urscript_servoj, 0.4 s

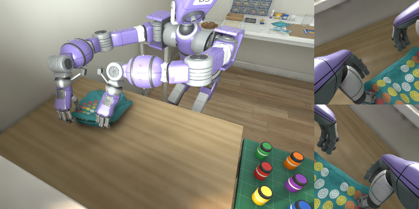R joints 124 34 -82 58 91 -69 -7, 686 -198 853, -18 -6 -98, 84 51 -19, 44, tips 15 17 124, 21 76 125, 4 76 125, -12 75 121. L joints 135 9 -101 78 73 -71 97, 619 -75 853, -10 -26 -96, -94 -30 18, 45, tips 15 -17 124, 21 -77 125, 4 -76 126, -12 -76 122. Torso joints 277. Base. Camera 897 420 1404, -58 -45 -67, -61 79 -1
servoj([2.1594, 0.5869, -1.4293, 1.0049, 1.5841, -1.2101, -0.1297]) # right
rq_move(137) # right
set_thumb([0.015, 0.017, 0.124]) # right
set_index([0.021, 0.076, 0.125]) # right
set_middle([0.004, 0.076, 0.125]) # right
set_ring([-0.012, 0.075, 0.121]) # right
servoj([2.3484, 0.1540, -1.7637, 1.3633, 1.2797, -1.2438, 1.6986]) # left
rq_move(136) # left
set_thumb([0.015, -0.017, 0.124]) # left
set_index([0.021, -0.077, 0.125]) # left
set_middle([0.004, -0.076, 0.126]) # left
set_ring([-0.012, -0.076, 0.122]) # left
set_torso([0.277])
set_base([0.000, 0.000, 0.0000])

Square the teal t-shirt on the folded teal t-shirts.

servoj([2.1497, 0.5961, -1.4180, 1.0203, 1.5746, -1.1700, -0.1287]) # right
rq_move(138) # right
set_thumb([0.015, 0.016, 0.125]) # right
set_ring([-0.012, 0.076, 0.121]) # right
servoj([2.3554, 0.1476, -1.7803, 1.3656, 1.2400, -1.2426, 1.7118]) # left
rq_move(139) # left
set_thumb([0.015, -0.018, 0.124]) # left
set_index([0.021, -0.076, 0.125]) # left
set_base([0.000, 0.000, 0.0003])
